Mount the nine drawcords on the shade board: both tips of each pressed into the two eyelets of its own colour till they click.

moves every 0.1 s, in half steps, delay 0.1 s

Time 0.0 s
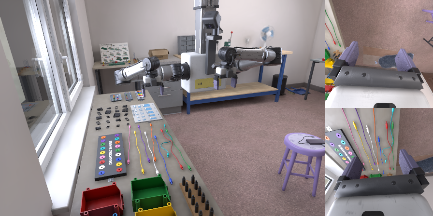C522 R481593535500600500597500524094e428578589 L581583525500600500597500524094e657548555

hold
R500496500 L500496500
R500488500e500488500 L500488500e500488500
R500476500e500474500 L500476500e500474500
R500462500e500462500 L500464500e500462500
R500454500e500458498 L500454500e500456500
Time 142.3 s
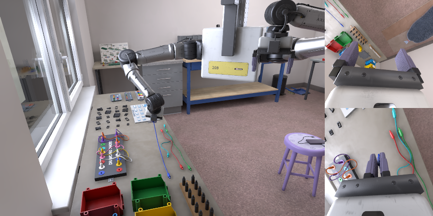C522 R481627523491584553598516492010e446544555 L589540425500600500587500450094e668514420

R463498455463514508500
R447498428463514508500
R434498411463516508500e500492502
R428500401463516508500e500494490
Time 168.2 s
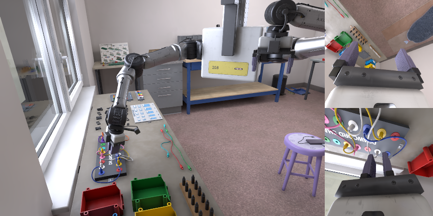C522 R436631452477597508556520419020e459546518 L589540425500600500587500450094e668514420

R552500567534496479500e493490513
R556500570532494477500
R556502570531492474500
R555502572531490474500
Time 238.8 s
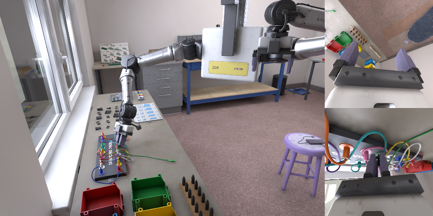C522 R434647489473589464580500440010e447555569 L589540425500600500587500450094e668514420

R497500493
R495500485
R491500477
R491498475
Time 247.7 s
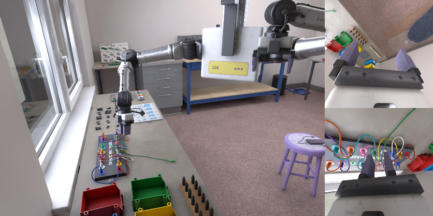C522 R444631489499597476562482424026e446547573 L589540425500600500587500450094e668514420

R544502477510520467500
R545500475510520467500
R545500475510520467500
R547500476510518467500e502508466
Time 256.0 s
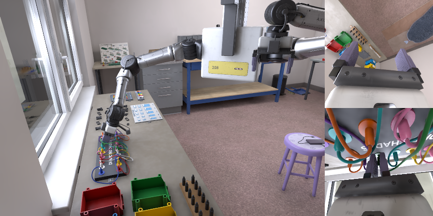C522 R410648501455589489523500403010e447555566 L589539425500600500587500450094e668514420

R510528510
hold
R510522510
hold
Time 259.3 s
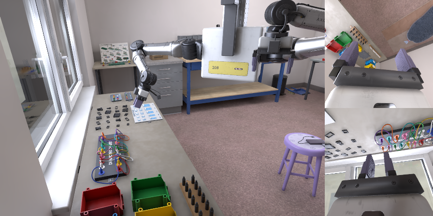C522 R455610534455589490523500403026e457536612 L589540425500600500587500450094e668514420

hold
hold
hold
hold
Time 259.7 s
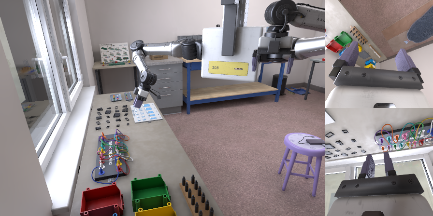C522 R455610534455589490523500403026e457536612 L589540425500600500587500450094e668514420

hold
hold
hold
hold
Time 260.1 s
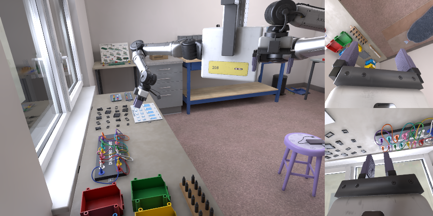C522 R455610534455589490523500403026e457536612 L589540425500600500587500450094e668514420

hold
hold
hold
hold
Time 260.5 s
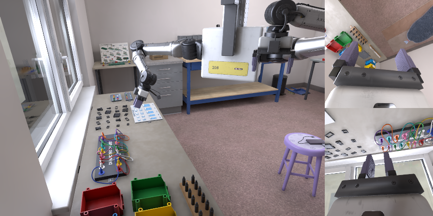C522 R454610534455589490523500403026e457536612 L589540425500600500587500450094e668514420

done
